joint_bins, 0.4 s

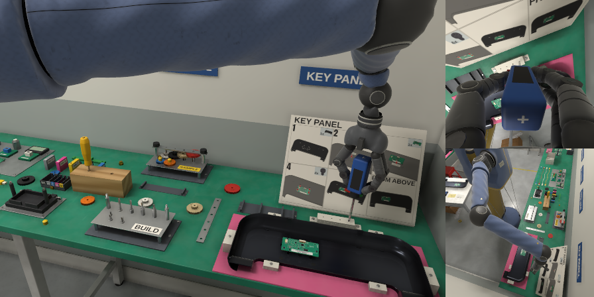R joints 104 61 -128 67 -69 14 -154, 774 -781 159, -1 -3 -100, -33 -94 3, 35, tips 0 -28 176, 15 30 178, -15 30 178. Torso joints 802. Base. Camera -143 -681 680, 84 29 -45, 33 -94 2

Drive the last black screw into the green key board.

130 129 128 130 126 127 128 35 128 128 128 128 128 128 128 128 128 128 128 128 128
